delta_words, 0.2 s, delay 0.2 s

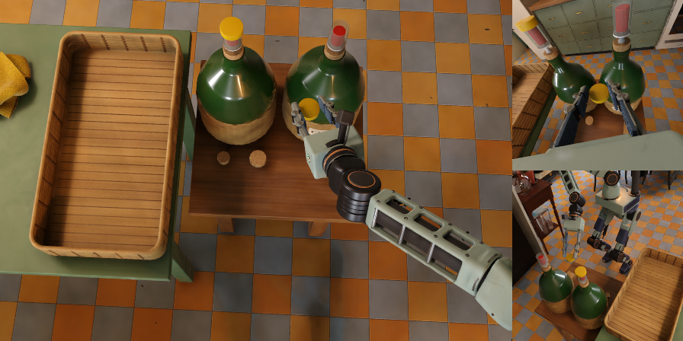R 108 1109 472, -21 57 79, 97 -1 26, 43. Camera 1432, 0 96 30, 100 0 0

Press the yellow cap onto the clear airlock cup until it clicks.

R right 18 up 90 away 39 tipaway 0 close 10
